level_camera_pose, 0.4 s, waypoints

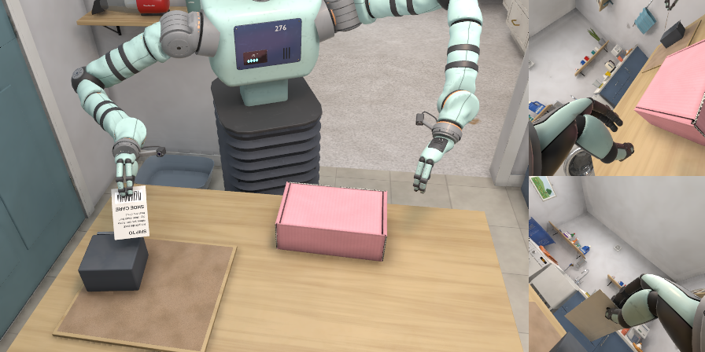R -337 654 805, 9 59 -80, 7 -80 -59, 0, tips 13 34 104, 18 43 105, 3 44 105. L 330 692 840, -17 95 -26, 53 31 79, 30, tips 13 -18 104, 18 -61 105, 3 -61 105. Base. Camera 843, -3 61 79, 100 5 0
R416664451509559420507420441000t500500500i500500500m500500500 L582673460483595474553531579030t500500500i500500500m500500500 B500500500

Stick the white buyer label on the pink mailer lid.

R439663454528560425522420444000t501509497i499494497m500496498 L582673460483595475552531580029t500499500
